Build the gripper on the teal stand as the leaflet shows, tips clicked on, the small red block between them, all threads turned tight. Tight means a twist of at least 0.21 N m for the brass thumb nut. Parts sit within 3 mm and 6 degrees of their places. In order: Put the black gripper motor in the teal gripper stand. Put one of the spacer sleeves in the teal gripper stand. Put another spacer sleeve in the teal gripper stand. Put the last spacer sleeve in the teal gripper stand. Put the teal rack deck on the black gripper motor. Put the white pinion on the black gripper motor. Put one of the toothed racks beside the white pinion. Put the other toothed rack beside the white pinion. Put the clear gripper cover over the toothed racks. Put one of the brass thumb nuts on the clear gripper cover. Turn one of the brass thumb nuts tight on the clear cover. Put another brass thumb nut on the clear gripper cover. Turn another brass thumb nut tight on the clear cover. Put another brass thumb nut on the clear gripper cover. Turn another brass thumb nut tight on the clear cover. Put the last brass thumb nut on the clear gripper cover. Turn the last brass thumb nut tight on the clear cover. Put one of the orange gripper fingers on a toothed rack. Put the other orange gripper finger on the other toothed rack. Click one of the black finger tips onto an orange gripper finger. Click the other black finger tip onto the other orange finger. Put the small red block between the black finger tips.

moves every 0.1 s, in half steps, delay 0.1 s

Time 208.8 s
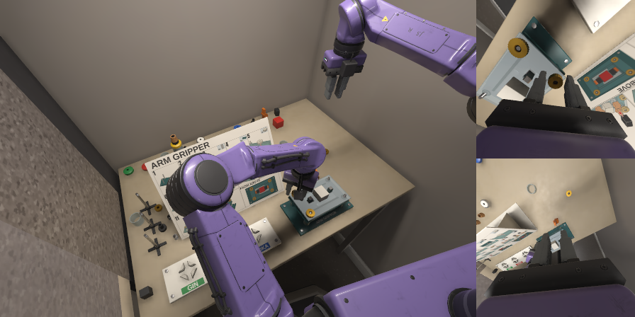C550 R564602394500600500600500508021e620568335 L537667346499600500407499537038e479574299

L500498500500360500500e549450487
L500498500502360501500
L500500500502360501500e557454484
L500500500502360501500
L500500500501360498500e561462482
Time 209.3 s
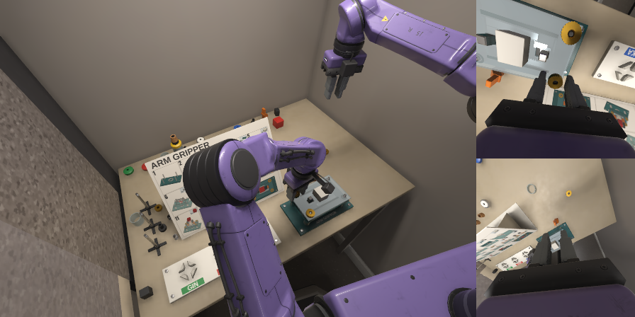C550 R564601394500600500600500508021e620568335 L537667346499600500421499439038e490564296

L499498502501360498500
L500498500503360499500e565470482
L500498500502360501500
L500500500500368500500
L500500500500406500500
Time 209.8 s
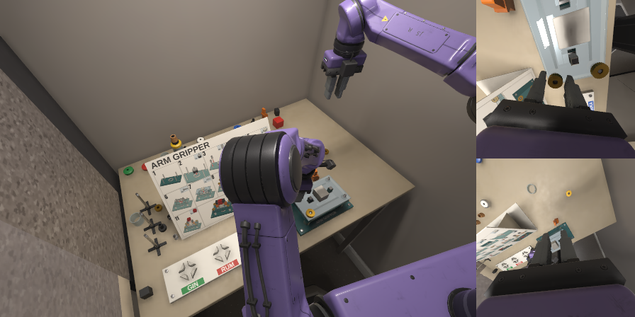C550 R564601394500600500600500508021e620568335 L537667346500600500512500401038e504556292

L499500502500450500500
hold
L498500499500496500463
hold
hold
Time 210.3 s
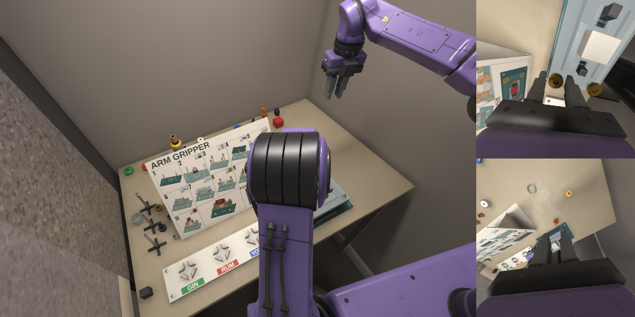C550 R564602394500600500600500508021e620568335 L537667346500600499552500414027e511555291

hold
L500500500500508500500
L500500500500546500500
L500500500500590500500
L500500500500620500500
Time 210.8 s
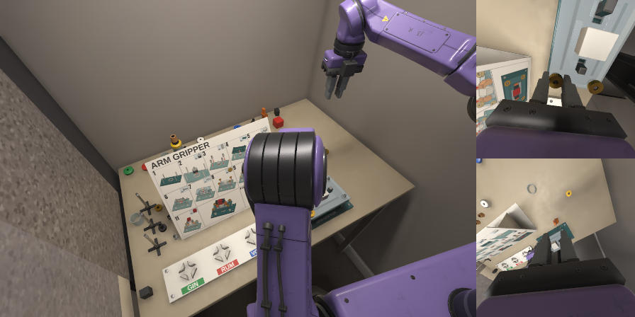C550 R564601394500600500600500508021e620568335 L537667346500600499539500408027e510555291

L500500500500632500500e434522516
L501500498500636500500
L501500498498638499500e426534518
L501500498498638499500
L501500498498636499500e430544518
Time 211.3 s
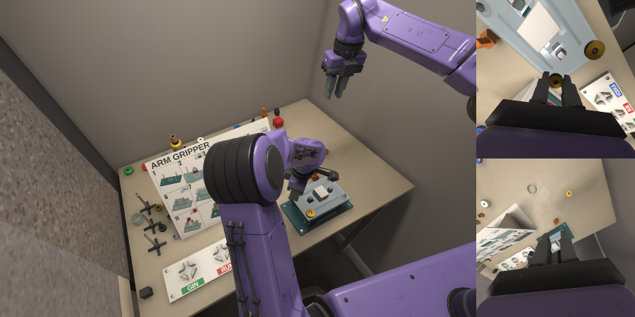C550 R564602394500600500600500508021e620568335 L537667346499600500446500416027e497559294

L501500498498636499500
L501500498497636501500e437550518
L499498497497638501500
L499498497497638501500e448554514
L499498497497638501500
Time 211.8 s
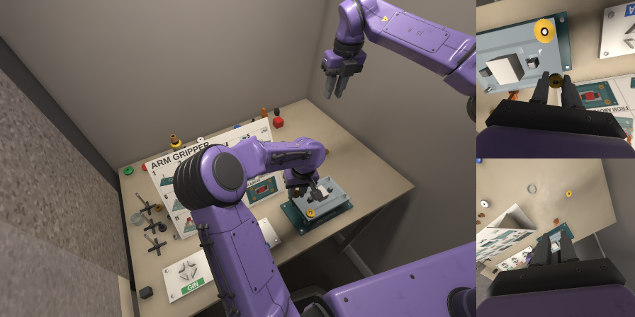C550 R564602394500600500600500508021e620568335 L537667346499600500400499502027e484569298

L499498497498638499500e456554511
L499498497500636500500
L499498497500636500500e464554509
L499498497498638499500
L499498497498638499500e470554507
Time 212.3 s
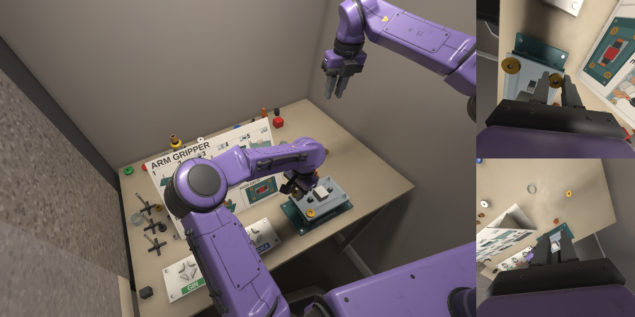C550 R564602394500600500600500508021e620568335 L537667346499600500448500586027e475579300

L499498497498638499500
L498498499500638500500e479552507
L498498499500638500500
L498498499500638500500e484552505
L498498499499636502500
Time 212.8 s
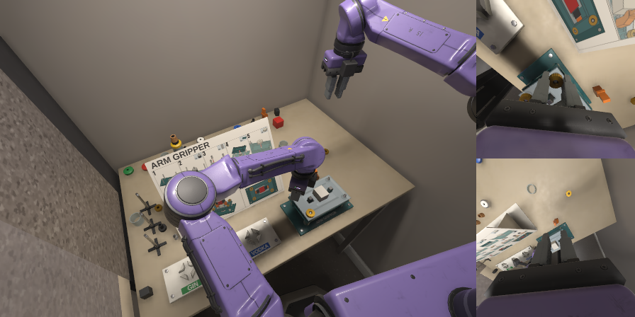C550 R564602394500600500600500508021e620568335 L537667346500600500546500589027e469590301

L498498499499636502500e486546502
L498498499499636502500
L498498499499638502500e490546502
L498498499500638500500
L498498499498638499500e495544502
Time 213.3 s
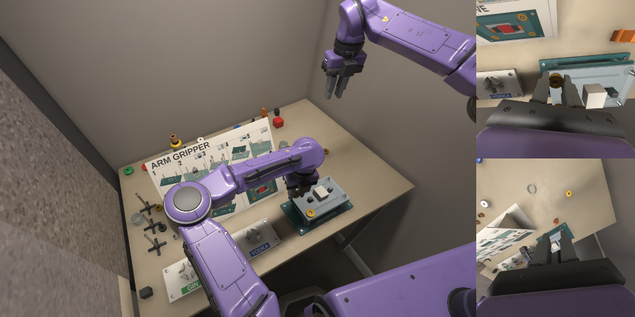C550 R564602394500600500600500508021e620568335 L537667346500600500600500508027e466600302

L498498499497638501500
L498498499499638502500e498548504
L500498500500638500500
L500498500500630500500
L501498498500592500500
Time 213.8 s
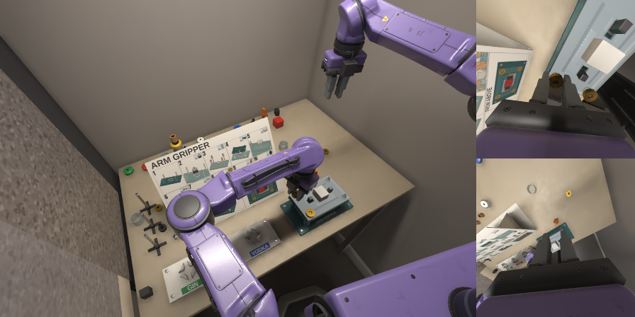C550 R564602394500600500600500508021e620568335 L537667346499600500560500420027e466610302

L501498498500550500500
hold
hold
hold
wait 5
L499498497500500500510
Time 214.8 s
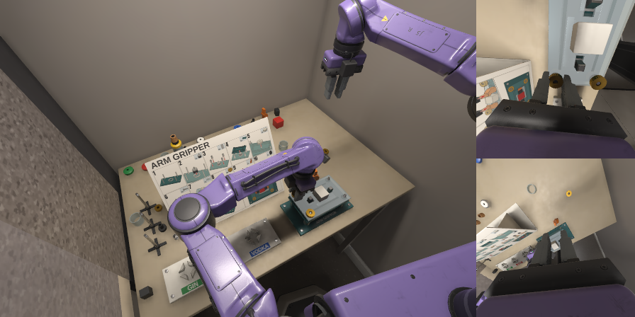C550 R564602394500600500600500508021e620568335 L537667346499600500532500405027e466613302

hold
hold
hold
L500500500500476500500e498500499
L500500500500434500500
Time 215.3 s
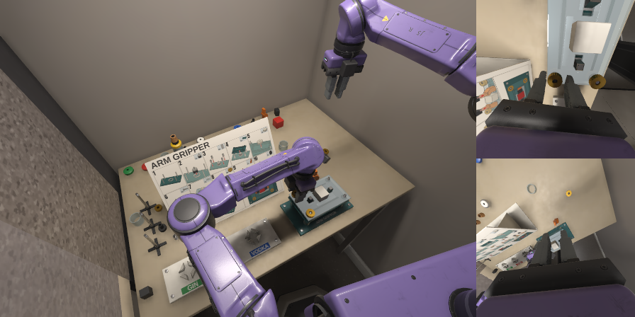C550 R564601394500600500600500508021e620568335 L537667346499600500532500405037e466613302

L500500500500394500500e500472500
L500498500500374500500
L501498498500366500500e501458498
L500498500500366500500
L500500500500364500500e506462501
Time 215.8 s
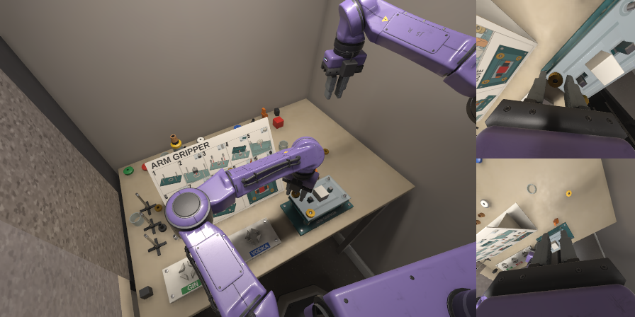C550 R564602394500600500600500508021e620568335 L537667346499600500590500457037e466607302

L500500500500364500500
L500500500502364501500
L500500500502366501500e510456498
L500498500502366501500
L500498500500364500500e513458497
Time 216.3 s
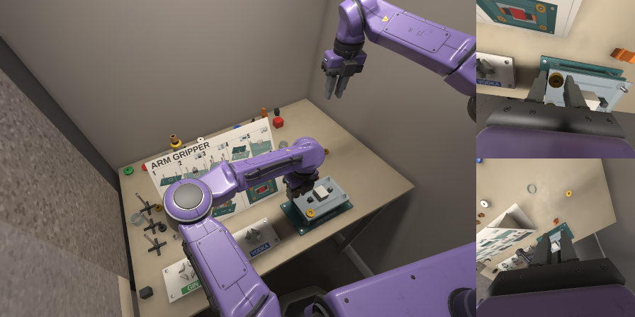C550 R564602394500600500600500508021e620568335 L537667346499600500585501552037e467597302

L500498500500364500500
L500500500500364500500e515458496
L500500500500364500500
L500500500500364500500
L500498500502366501500e523452494
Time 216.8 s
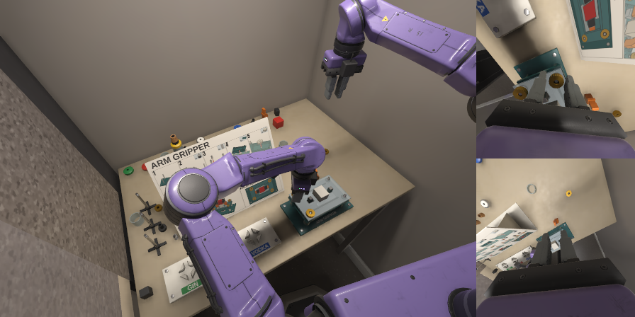C550 R564602394500600500600500508021e620568335 L537667346499600500502500600037e470588301

L500498500502366501500
L500498500500366500500
L500500500501364498500e531452491
L500500500501364498500
L500500500500364500500e537454489
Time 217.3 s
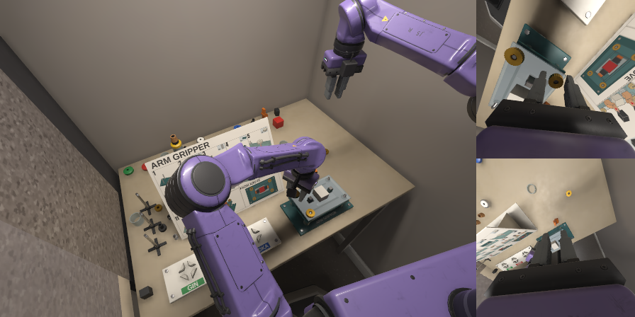C550 R564602394500600500600500508021e620568335 L537667346500600500417500556037e477577300

L500498500500366500500
L500498500500366500500e547454488
L500498500500364500500
L500500500500364500500e552456486
L500500500502364501500
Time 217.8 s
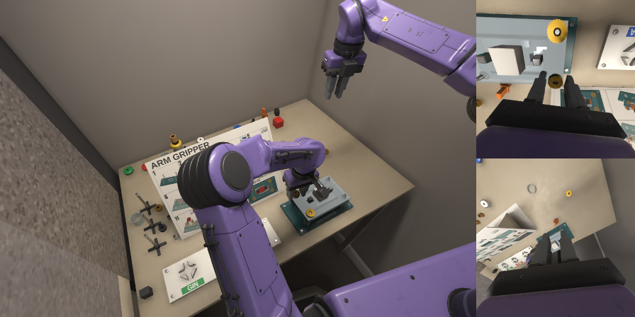C550 R564602394500600500600500508021e620568335 L537667346500600499408499460037e486567297

L500500500502366501500e560460483
L500498500502366501500
L500498500500366500500
L498498499500364500500e565472482
L500500500503364499500
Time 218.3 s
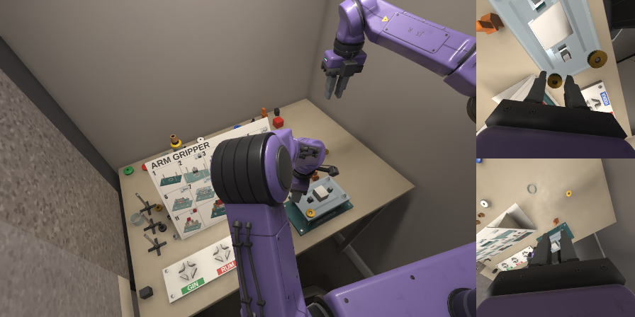C550 R564602394500600500600500508021e620568335 L537667346499600499484499401037e500558294

L500500500502388501500
L499500502502432501500
hold
hold
L498500499500500500463
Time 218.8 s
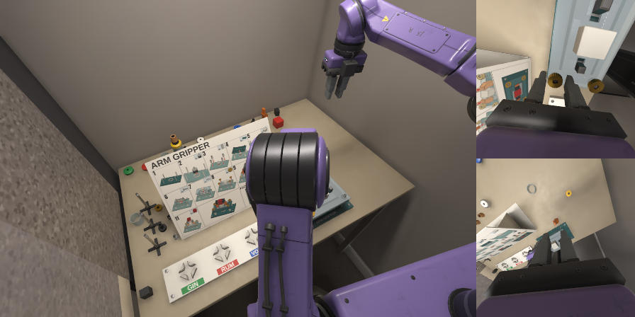C550 R564601394500600500600500508021e620568335 L537667346499600500543500409037e510555291

hold
hold
hold
L501500498500524500500e479504505
L501500498498568499500
L501500498498610499500
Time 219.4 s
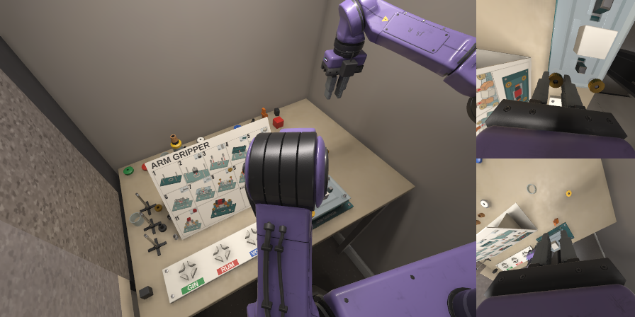C550 R564602394500600500600500508021e620568335 L537667346499600500540500408027e510555291

L501500498498632499500e427526519
L501500498498640499500
L502500496498642499500
L502500496498642499500e425542520
L502500496497642501500
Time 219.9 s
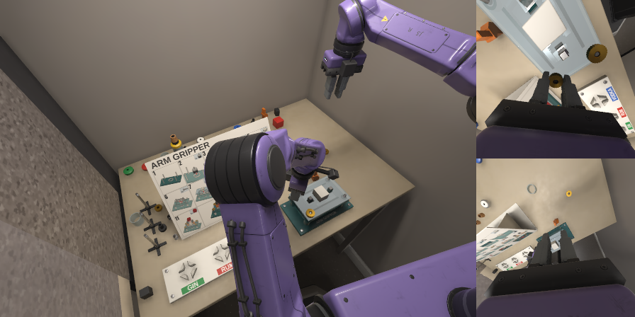C550 R564602394500600500600500508021e620568335 L537667346499600501453500412027e496559294

L502498496497642501500e432552519
L500498496497642501500
L500498496497642501500e441556515
L500498496497642501500
L500498496497642501500e453558514
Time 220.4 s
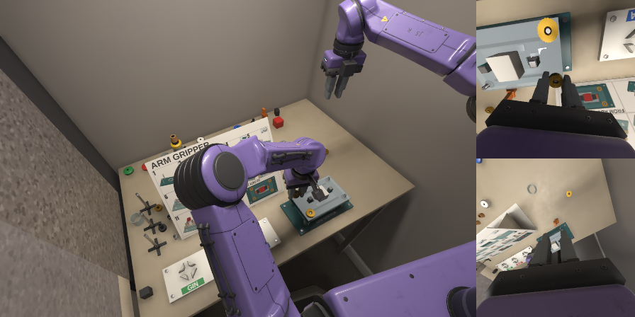C550 R564602394500600500600500508021e620568335 L537667346499600501400499496027e483569298

L500498496497642501500
L500498496498642499500e461556510
L500498496498642499500
L500498496498642499500e467558508
L499498497498642499500
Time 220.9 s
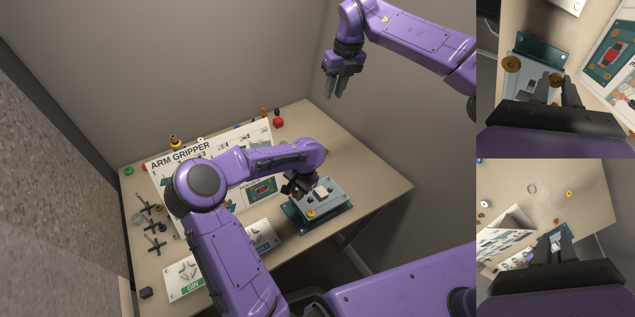C550 R564602394500600500600500508021e620568335 L537667346499600500446499584027e474581300

L499498497497642501500e474556507
L499498497497642501500
L499498497499642502500
L499498497498642499500e483550503
L499498497498642499500
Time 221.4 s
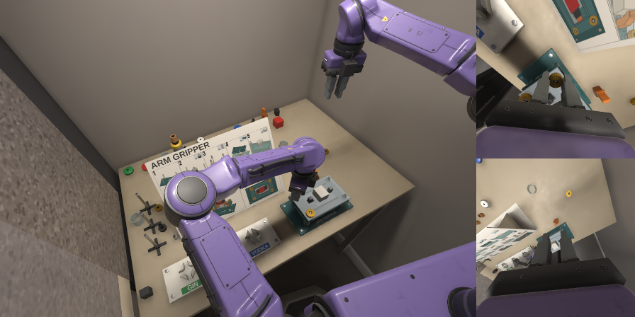C550 R564602394500600500600500508021e620568335 L537667346499600500546500589027e469591302

L499498497498642499500e486550502
L499498497500630500500
L499498497500612500500e491538500
L499498497500596500500
L499498497500588500500
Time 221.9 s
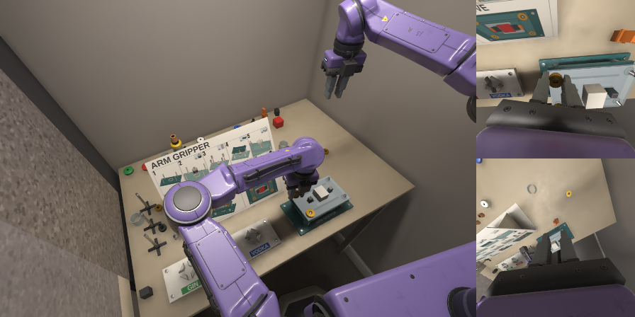C550 R564602394500600500600500508021e620568335 L537667346500600500599500512027e466601302

L499498497500584500500e496528500
L501498498500584500500
L501498498500584500500
L501498498500586500500e499530502
L501498498500584500500
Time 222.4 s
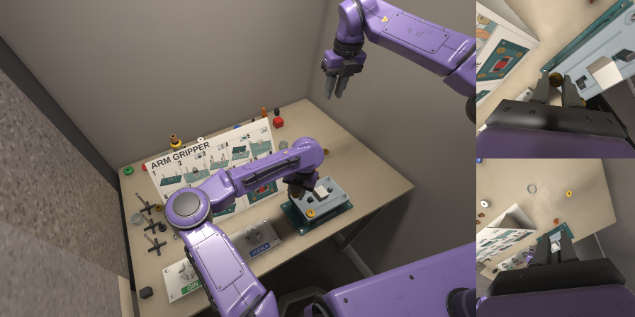C550 R564601394500600500600500508021e620568335 L537667346499600500587500451027e466607302

L501500498500584500500
L501500498500570500500
L501500498500546500500
hold
hold
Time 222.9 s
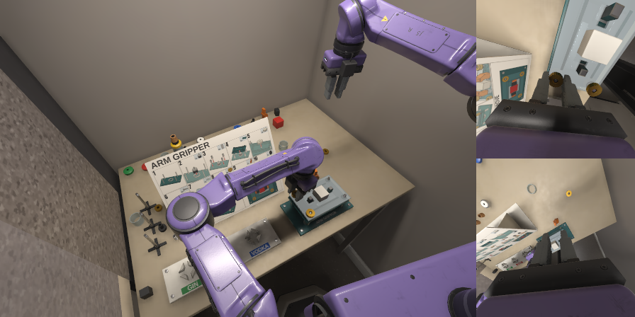C550 R564602394500600500600500508021e620568335 L536667346499600500551501414027e465611302

hold
hold
R501500498500500500526 L503500499498502499510
hold
L501500498500500500500
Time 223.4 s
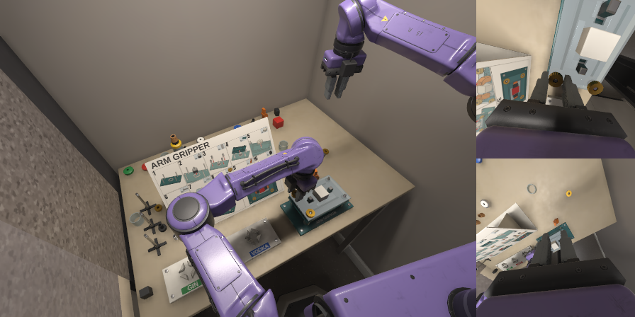C550 R564602394500600500600500508030e620568335 L537667346500600500548500412037e465611302

L500500500
L497484501e500498500
Re500502500 L494454504e498480499
R500498500 L481426511e496466496
L459410524
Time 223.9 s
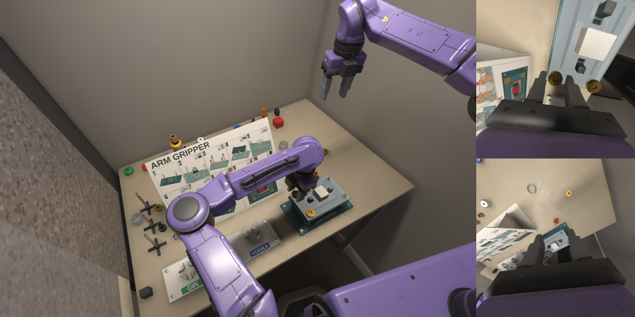C550 R564602394500600500600500508047e620568335 L536664346500600500548500412037e465611302

L440406535
L427406542
L425406543
L425406543
L428412540e496460487
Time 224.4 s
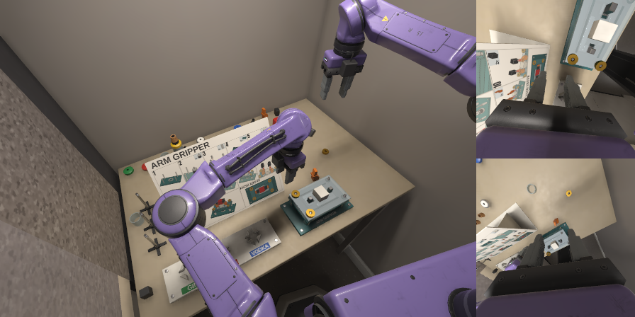C550 R564601394500600500600500508047e620568335 L525645353500600500548500412037e462601298

L435420536e500468491
L447444529e500484496
R500500500 L463478520e497496496
L478504512
hold
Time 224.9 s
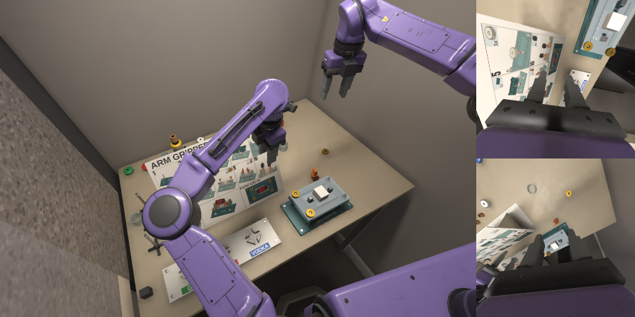C550 R564601394500600500600500508047e620568335 L512630360500600500548500412037e461595296

hold
hold
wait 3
L499502502
hold
hold
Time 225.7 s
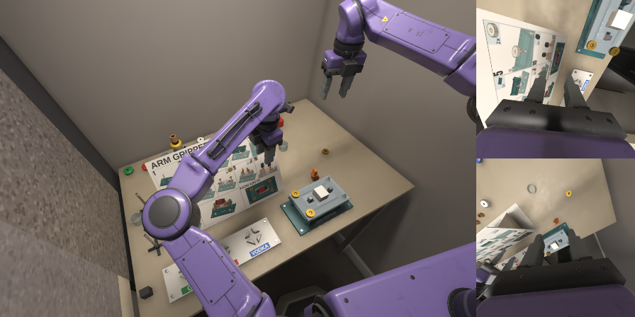C550 R564602394500600500600500508047e620568335 L510632361500600500548500412037e461596296

hold
R500500500
R500510504500494500500
R504538515499480497500e500510504
R507578530500460496500e499516511
R511624544498438495500e496526516 L502500501
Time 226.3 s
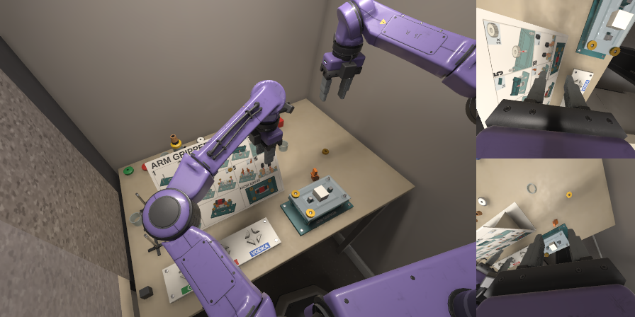C550 R564605395501600500599499515047e620569336 L510632361500600500548500412037e461596296

R519666552497420496500e497536523
R528698555496408498500e500544527
R540718549495402502500e502550528
R551722541496406504500e503550526
R561710531499414506500e504546522
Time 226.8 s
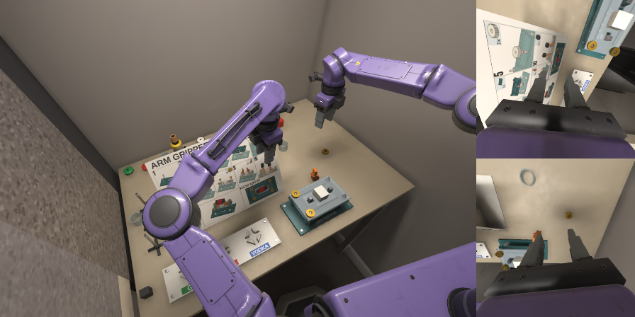C550 R569643406503600498572499569047e619577340 L511632361500600500548500412037e461596296

R565684522501428507500e506540519
R562648516504444506500e506532514
R549602509504460504500e506522510
R531560505e504512504
R514524503502490501500
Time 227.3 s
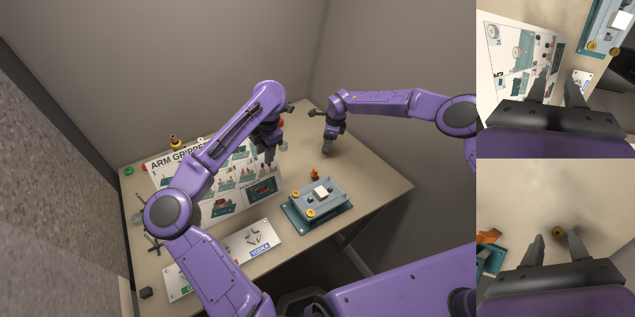C550 R581676410500600499535501594047e620585344 L511632361500600500548500412037e461596296

hold
hold
hold
R504520497
R504538497
R504548497
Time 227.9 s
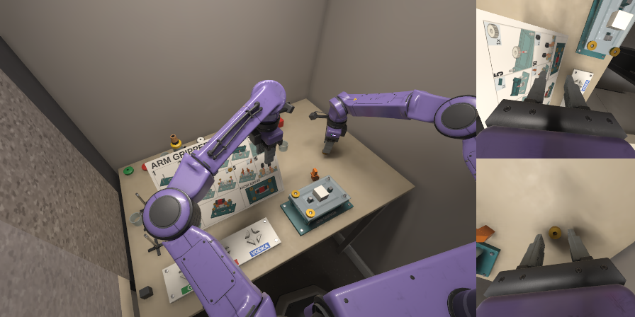C550 R582678410500600500532500595047e620586345 L511632361500600500548500412037e461596296

R502540501
R501526498
hold
hold
R500500500500500500460
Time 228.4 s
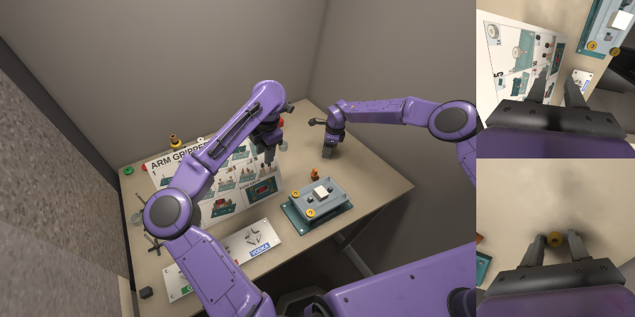C550 R583686410500600500532500595047e620590346 L511632361500600500548500412037e461596296

R500500500500500500460
R500500500500500500462
hold
hold
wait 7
R496476487500484500500
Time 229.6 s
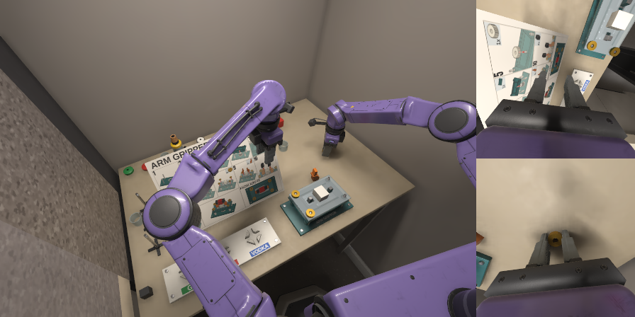C550 R583686410500600500532500595026e620590346 L511632361500600500548500412037e461596296

R492454471500462500500
R485440450500430500500
R482442430500404500500e527430473
R478446419500386500500
R476448414498380499500
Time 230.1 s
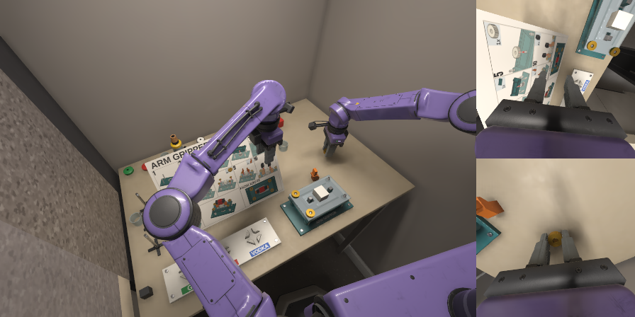C550 R580677401500600501491499600026e623581343 L511632361500600500548500412037e461596296

R474448413498378499500
R474448413498376499500e531452471
R474448413498376499500
R474448413498376499500
R476450414498376499500
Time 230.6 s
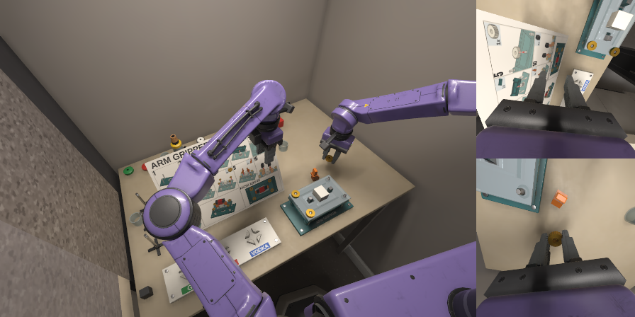C550 R575666383500600500416500554026e630570337 L511632361500600500548500412037e461596296

R475450416500378500500e524468474
R477452421500386500500
R479458427500396500500
R484474443499420497500
R489492461498444499500
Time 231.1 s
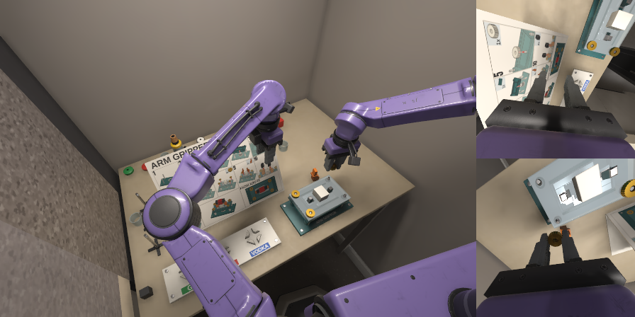C550 R570656366500600501403500474026e636563331 L511632361500600500548500412037e461596296

R495500479498468499500
hold
R499500497500496500500
hold
hold
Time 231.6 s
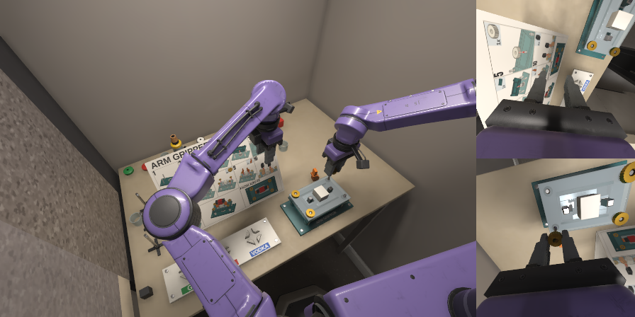C550 R569656362500600500410500456026e637563331 L511632361500600500548500412037e461596296

hold
hold
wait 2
R501522503
R501542503
R501550503
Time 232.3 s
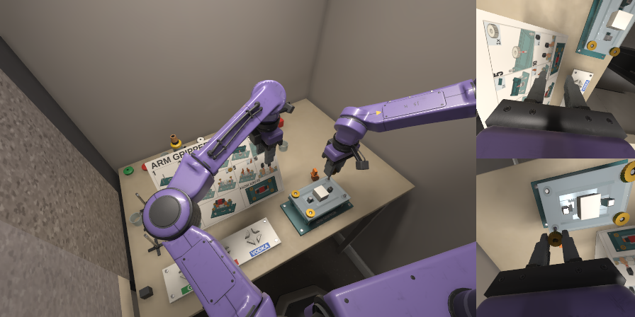C550 R569658362500600500410500456026e637563331 L511632361500600500548500412037e461596296

R499544502e485514512
R500534500
R500526500
R500516500
hold
